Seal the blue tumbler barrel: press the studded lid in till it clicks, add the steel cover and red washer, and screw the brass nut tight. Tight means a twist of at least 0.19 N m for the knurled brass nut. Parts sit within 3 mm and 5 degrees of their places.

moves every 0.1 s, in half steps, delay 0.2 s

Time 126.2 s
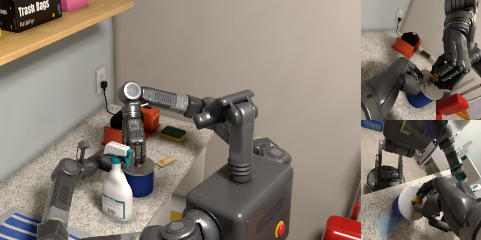C528 R475702554500600501521500402024t515525624i524564626m507564625r490540566l479539560e538675592 L464707552591535520521501402004t516467624i516440625m507456574r490460566l478461560e433705443

R500498500500528500500t502515496i499493498m499491497r500500497l501501497
R500498500499528502500t503517495i499492497m500490496r500500497l501500497
R500498500499528502500t504520494i498491497m500489495
R500498500500530500500t506522493i498491497m499487495r500500497l500500498
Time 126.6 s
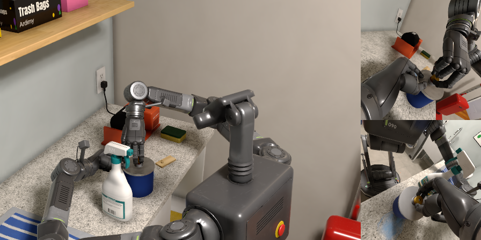C528 R476702554501600501501501400019t513528624i524562625m506562625r491540563l479539556e542676594 L464707552591535520521501402004t516467624i515440625m507456574r490460566l478461560e433705443

R500498500500528500500t507525491i498490496m499486493l500500498 Lt489503499
R500498500502528501500t508525491r499501497
R503498499502528501500i498489496m500487494l500501498
R503498499500530500500t509524491
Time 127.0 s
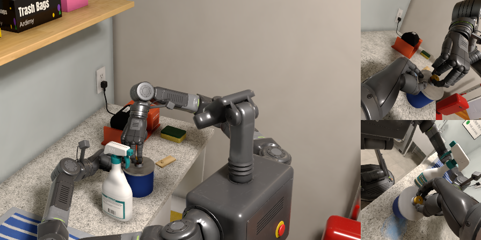C528 R475702554501600500481500402018t511529624i524562625m506561625r491540559l479540554e547676597 L464707553591535520521501402004t516467624i515440625m507456574r490460566l478461560e433705443

R501498498500530500500 Lt489502500
R501498498500528500500t511524491i497488496r500502499l500501499
R501498498500528500500
R501498498500528500500
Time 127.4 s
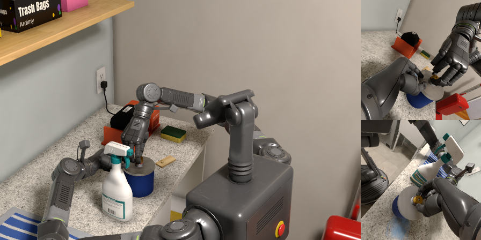C528 R476702555500600500464500407017t511530623i524562625m506561625r490541557l479540552e552676599 L464707553592535520521501402004t516467624i516440625m507456574r490460566l478461560e433705443

R501498498500528500500
R499498497500522500500t512524491r500501499 Lt488504500
R498498499500516500500 Li499499500
R501498498500510500500
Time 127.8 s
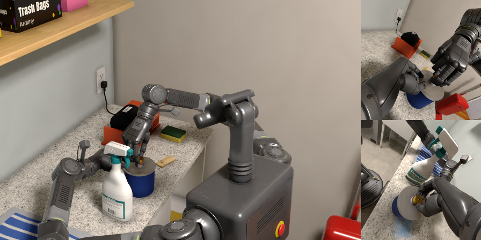C528 R476702554501600500445500417017t510530623i524563625m507560625r490542556l478541551e556675600 L464707553592535520521501402003t516466624i515439625m507456574r490460566l478461560e433705443

R502498497500510500500t510523491i497485494m499496498
R501498496500510500500i497484494m500499499
R501496496500510500500
R501496496502516501500t507522492i498483494m500501501 Li498498501
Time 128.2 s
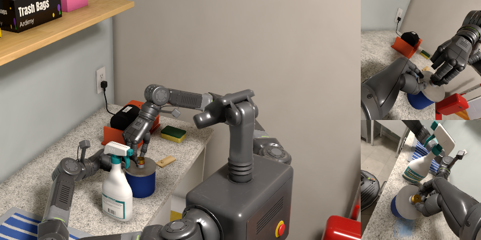C528 R476702555500600500437500422013t515531623i524564625m506553622r490543556l478541551e558675600 L464707553592535520521501402004t516467625i516440625m507456574r490460566l478461560e433705443

R499498497503524499500e515484503
R498498499500528500500
R498498499500528500500t506520493i497484495m500497498
R498498499500528500500t506523492i497481494m500494497
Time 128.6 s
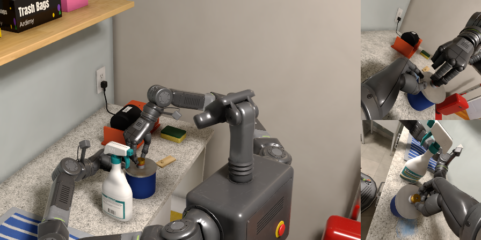C528 R476702554500600500429500430012t516532623i524564625m506553622r490543556l478541551e560674601 L464707553592535520521501402004t516467625i516440626m507456574r490460566l478461560e433705443

R501496496500528500500 Lt488502499
R502498494500528500500m500496499
R502498494500528500500t507521492i498483494
R502498494500528500500 Li499497500
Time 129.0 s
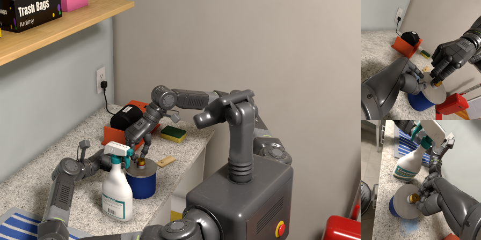C528 R475702555500600500416500445006t515534623i523562625m506548620r490543556l478541551e563672601 L464707553592535519521500402005t517468625i516440626m507456574r490460566l478461560e433705443

R501498496501528498500 Lt488501499
R500498493501528498500t508521492i497482493m500498500e504478498
R502498489501528498500t502517493i498489496
R504498491498528499500m500495499 Lt488499499
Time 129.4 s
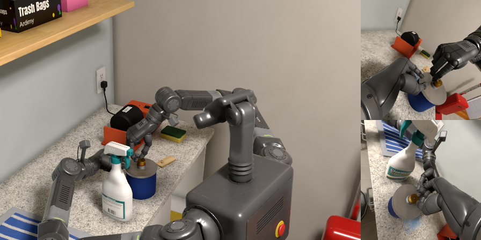C528 R475702556500600500407500464000t515541621i523556624m506547620r490543556l478541551e564669601 L464707553592535519520500402006t517469625i516441625m507456574r490460566l478461560e433705443

R504498493498526499500t501513495i498490497 Li498496501
R504498493500526500500m499494498 Lt488498499
R503498492500526500500t501513494
R503498492501528498500t501514494i498489496m499493497
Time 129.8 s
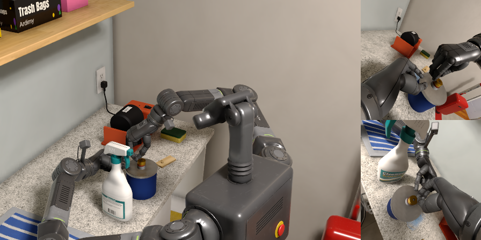C528 R475702555500600500401500483000t517547620i523553624m507548622r490543556l478541551e565666601 L465707553592535519520500402006t517469625i516441625m507456574r490460566l478461560e432705443

R502500494501528498500 Lt488498498
R502500494500528500500m499493497 L497514498499500502500
R501500491498528499500t502515493i496489495m499492496 Lt488497498i498496501
R500500493499528497500
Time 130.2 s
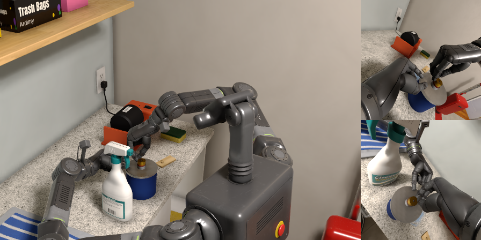C528 R475701555500600500400500503000t516547621i525552625m506547622r490543556l478541551e564663600 L465707553592535519520500402006t517468625i516440625m507456574r490460566l478461560e432705443

R502500494501526498500 Lt488497498i498495500
R502500494500526500500e485482490
R499500494500528500500 Lt488496498
R499500494501528498500 Li498496501
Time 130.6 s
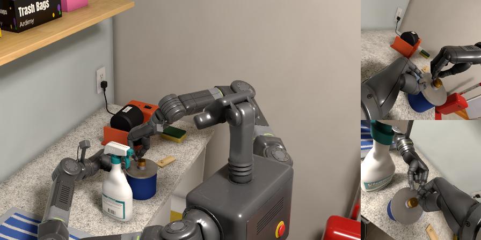C528 R476702555500600500403500522000t515548620i523552625m505546622r490543556l478541551e561661599 L465707552592535519520500402005t516468625i516440625m507456574r490460566l478461560e432705443

R499500494501526498500t503514493
R499500494500516500500
Lt489496498
R501500496i498489495 Li498497501
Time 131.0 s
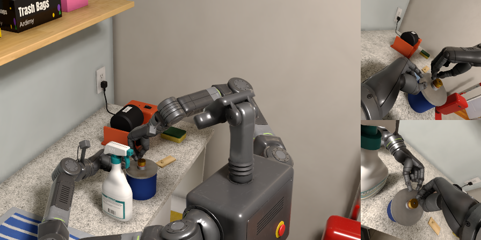C528 R476702555500600500409500541000t515548620i523552625m505546622r490543556l478541551e558658597 L464707552592535519520500402006t516468625i515439625m507456574r490460566l478461560e433705443

Li500502500
R500498500500500500500 L498512499t487496497i500504499
R500498500t502513493i497490496
Rm500494497
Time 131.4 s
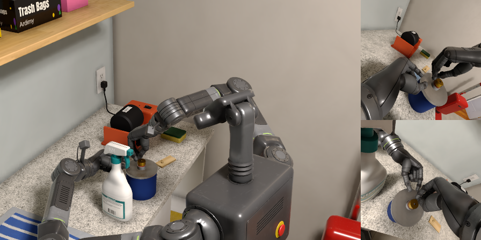C528 R475701555499600500410500543000t516549620i524552624m505546622r490543556l478541551e558658597 L464707552592535519520500402007t518468625i515436626m507456574r490460566l478461560e433705443

Li500501500
Rt501512493 Lt486497498
R500498500t501506496i498494497m501499499r499501499l500501499 L500512500
R501490498t500497500i499498500m502502502r499501498l500501498 Li500502499
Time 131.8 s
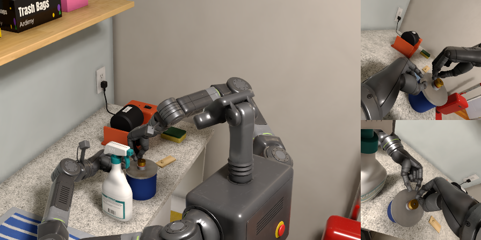C528 R475701555499600500410500543000t515549620i524552625m504544621r490543556l478541551e558658597 L464707552592535519520500402005t518467624i515439626m507456574r490460566l478461560e433705443

R501480498t499490502i500502501m502506503 L500514500
R502470501t498490503i500501501r500499501l500499501
R502470501r500499504l501499503 Lt485497498i500501500
R500476500t497493502m500504503r500499504l501499504
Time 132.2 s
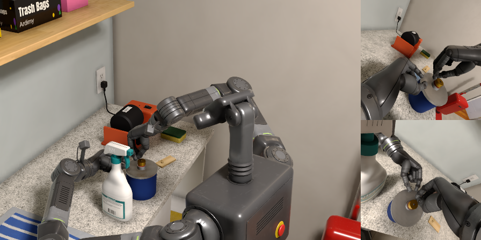C528 R475700555500600500410500543000t516547620i525553626m505545622r489544554l478542549e558657597 L464707552592535519520500402004t518467624i516440625m507456574r490460566l478461560e433705443

R500484500t497488503i501500501m500506504r500498506l501498505 L500516500
R500490500t497493502i500498500m500504502r500498509l501498508
Lt484497498
Rt500500501
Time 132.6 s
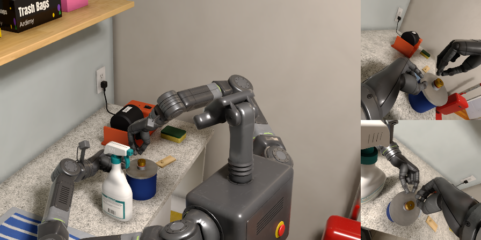C528 R475695555500600500410500543000t515539622i525554626m505549625r490542559l478541554e558655596 L464707552592535519520500402004t518467624i516440625m507456574r490460566l478461560e433705443

Rt501501501i499499500m501500500
Rt501502501 Lt483497498
Rt501503500
R502500501t500504500i500499499
